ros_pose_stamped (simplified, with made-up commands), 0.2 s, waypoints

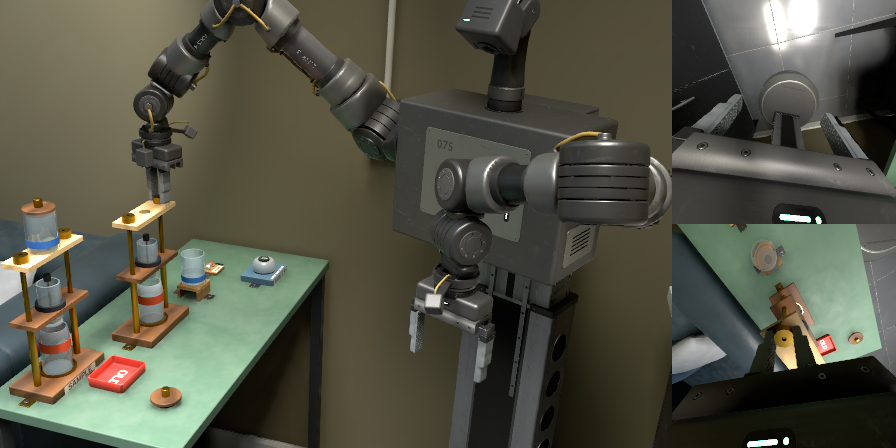R 356 -647 295, 0 0 -100, -13 99 0, 24. L 364 130 234, 0 0 -100, 0 -100 0, 110. Base. Camera 1233 664 853, -69 -62 -37, -68 73 3
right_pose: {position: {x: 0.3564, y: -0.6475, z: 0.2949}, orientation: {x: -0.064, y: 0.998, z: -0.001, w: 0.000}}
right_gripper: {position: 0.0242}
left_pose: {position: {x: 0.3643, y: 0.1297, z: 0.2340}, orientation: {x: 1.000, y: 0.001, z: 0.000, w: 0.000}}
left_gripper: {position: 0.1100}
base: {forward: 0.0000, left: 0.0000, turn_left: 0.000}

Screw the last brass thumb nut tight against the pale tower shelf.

right_pose: {position: {x: 0.3565, y: -0.6477, z: 0.2947}, orientation: {x: -0.060, y: 0.998, z: -0.001, w: 0.000}}
right_gripper: {position: 0.0462}
left_pose: {position: {x: 0.3645, y: 0.1297, z: 0.2340}, orientation: {x: 1.000, y: 0.001, z: 0.000, w: 0.000}}
